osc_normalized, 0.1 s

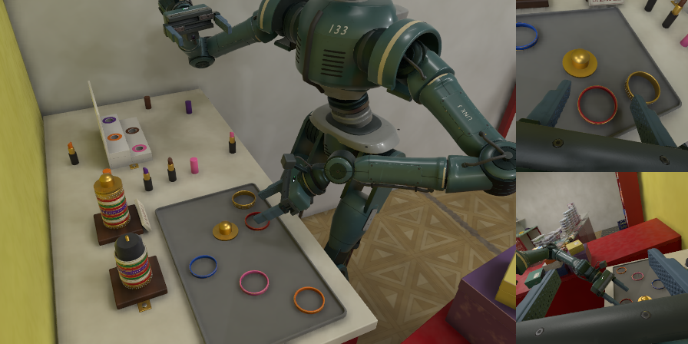R 397 -97 382, 15 99 -7, 99 -15 -8, 110. L 426 165 58, 57 -55 -61, -70 -72 0, 75. Base. Camera 890 762 703, -49 -65 -59, -80 60 0

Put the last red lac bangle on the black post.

[0.000, 0.000, 0.000, 0.000, 0.000, 0.000, -1.00, 0.007, -0.010, -0.042, 0.000, 0.000, 0.000, -0.37, 0.000, 0.000, 0.000]
